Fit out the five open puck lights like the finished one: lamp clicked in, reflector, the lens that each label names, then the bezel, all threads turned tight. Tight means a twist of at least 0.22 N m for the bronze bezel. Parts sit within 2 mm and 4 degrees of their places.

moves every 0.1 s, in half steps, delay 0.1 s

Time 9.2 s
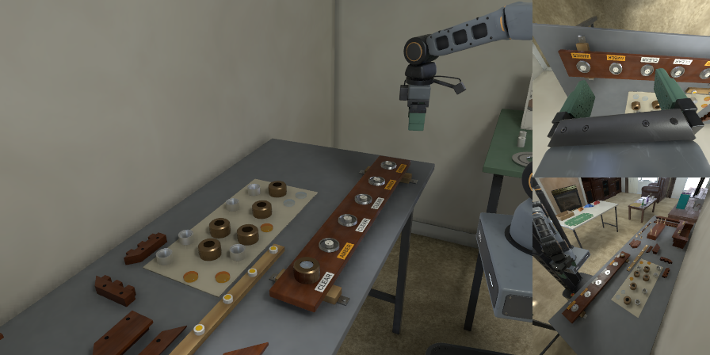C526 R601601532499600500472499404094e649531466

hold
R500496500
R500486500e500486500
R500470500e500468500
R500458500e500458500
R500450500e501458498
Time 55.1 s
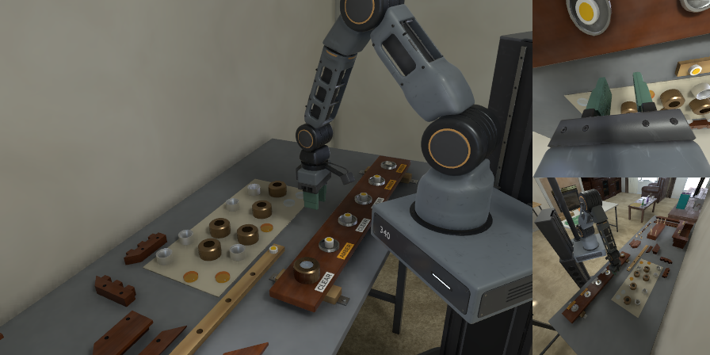C526 R525643499500600500448500415036e554517476

R404504414
R408510420
R416518429
R437526447
R463532467
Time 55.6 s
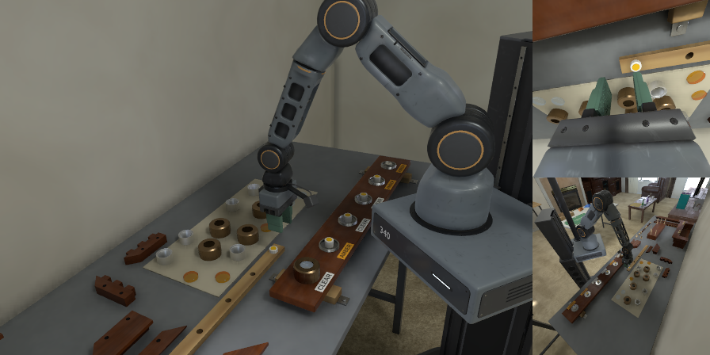C526 R501645478500600500448500415036e541521463

R482528484
R492514494
hold
R500500500500500500500
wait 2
R500516500
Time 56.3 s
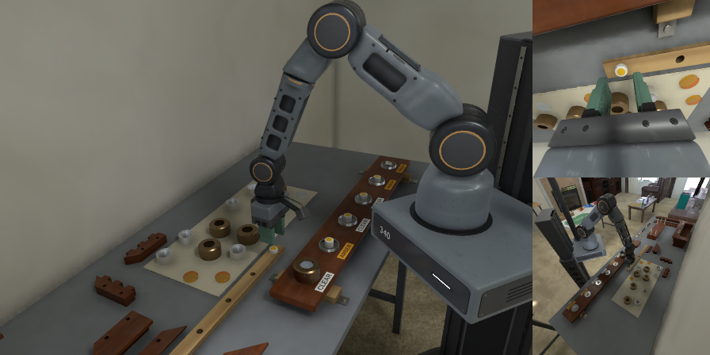C526 R498650475500600500448500415036e535526462

R500532500
R500536500
R499532502
R502526501
R500518500500500500472
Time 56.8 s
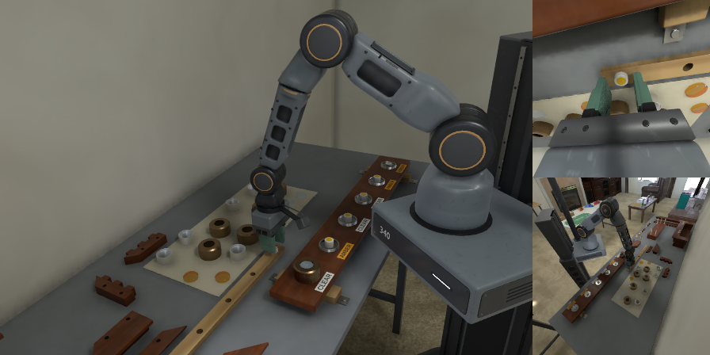C526 R498657475500600500448500415036e532531463

R500510500
hold
hold
R500500500
hold
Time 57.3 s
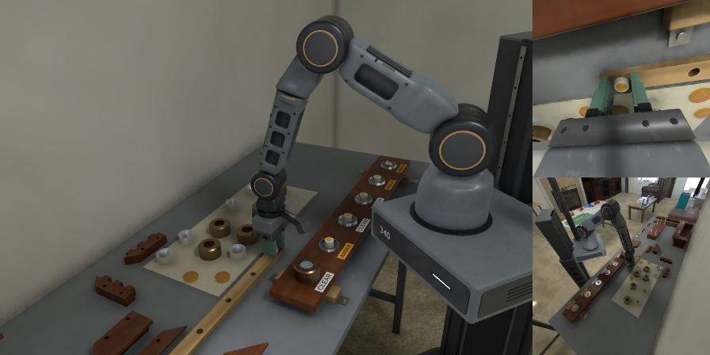C526 R498660475500600500448500415025e530533464

hold
hold
hold
R502472501
R505444506
R525426527
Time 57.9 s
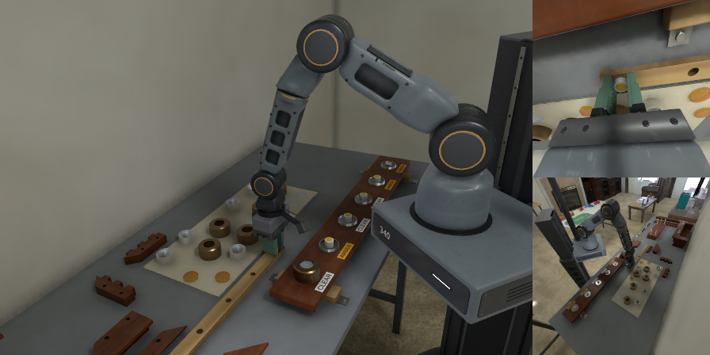C526 R498658475500600500448500415019e531531463

R550424550
R571444575
R585472587
R591490592
R593498596
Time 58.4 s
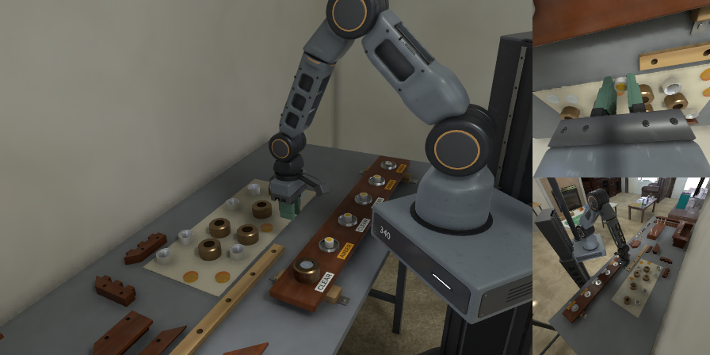C526 R512642490499600499448499415019e547518469

R594502597
R593502596
R594502594
R596502596
R594502597
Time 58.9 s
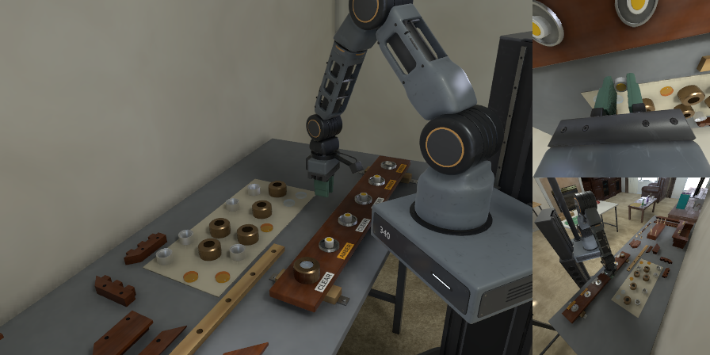C526 R537641516499600499448499415019e561518483

R593502596
R593502596
R594502597
R594502597
R594502597
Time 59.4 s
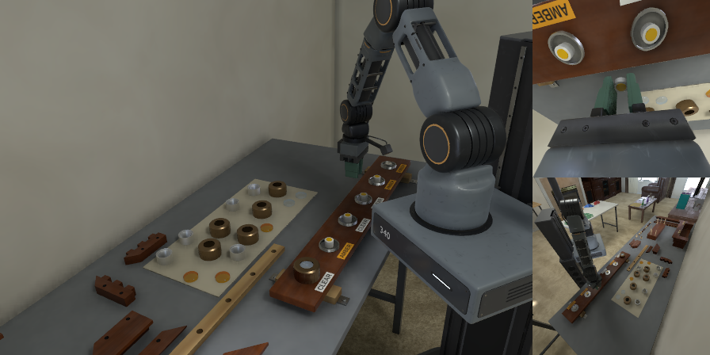C526 R562641542499600499448499415019e576522496

R594504597
R593504596500498497500
R586504588
R576506578501500498500
R558510559
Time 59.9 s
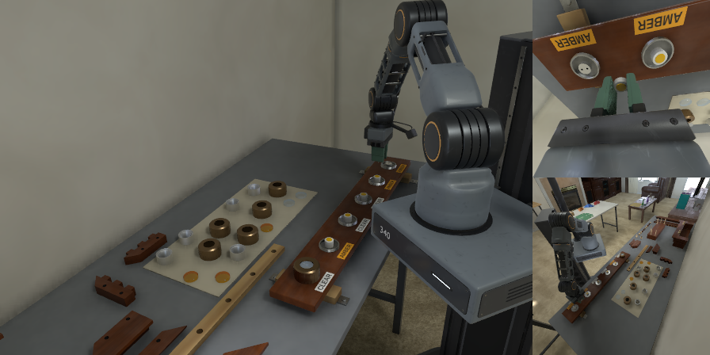C526 R587642567500600499449499414019e589533506

R537514541
R517512521
hold
hold
hold
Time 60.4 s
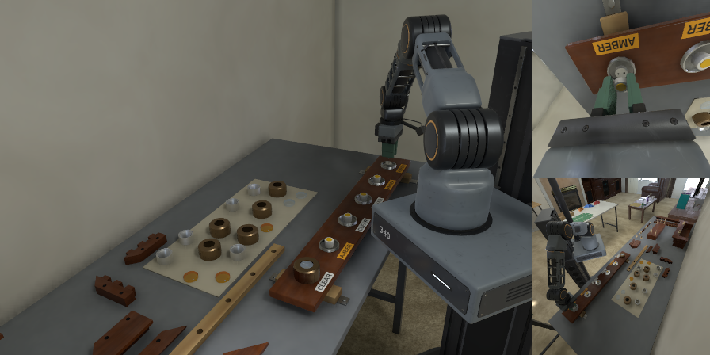C526 R596644576500600500448500414019e594541511

R498510499
R498518499
R500522500
R499518502
R500514500
